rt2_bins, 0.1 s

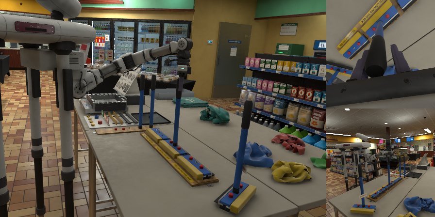R 658 -341 370, -1 1 -100, 80 59 -1, 40. Base. Camera -419 -1160 583, 73 64 -24, 66 -74 6

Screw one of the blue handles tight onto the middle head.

0 128 128 128 128 128 128 161 128 128 128
